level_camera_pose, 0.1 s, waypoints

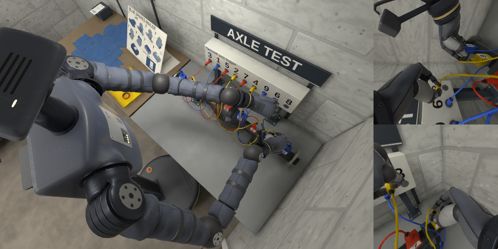R 280 855 310, 13 74 66, 99 -5 -14, 5, tips 15 32 125, 15 61 126, 7 43 74, -10 40 66, -21 39 60. L 267 759 392, 64 65 41, -67 21 71, 3, tips 16 -34 124, 16 -58 125, 7 -45 63, -10 -43 56, -22 -42 51. Base. Camera 1027, -13 91 40, 99 14 0
R570714327513574566599495486005t500500500i500500500m500500500r500500500l500500500 L567690348564565541433521571003t500500500i500500500m500500500r500500500l500500500 B500500500

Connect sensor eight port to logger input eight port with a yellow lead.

R570714328513574566599495486000t500508500i501491500m500500499r500501499 L567690348563565542432521570000t501492498i501507498r499500500l501501501
